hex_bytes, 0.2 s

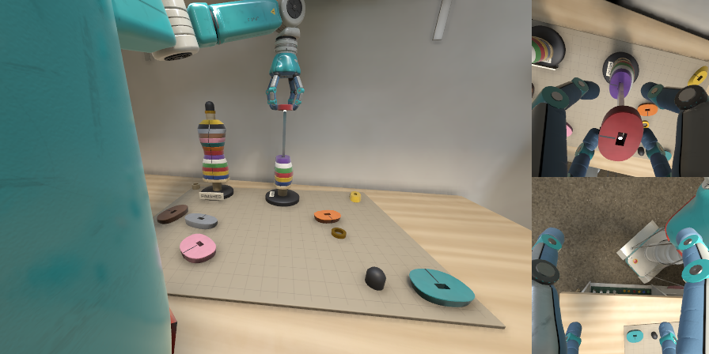R 319 -178 -143, -12 94 -33, -63 19 75, 126, tips 0 -73 123, 72 0 123, 0 72 123, -72 0 123. L 51 -36 565, -1 100 6, 62 -4 79, 59, tips 0 35 123, 35 0 123, 0 -37 123, -37 0 124. Base. Head 56 18. Camera 260, 0 31 95, 100 0 0

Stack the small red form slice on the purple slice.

8008008008008008000008008008008008008008008008008008008007FE7F9847800800800A6C80080080080080080080080D8008128007FA800800800800800
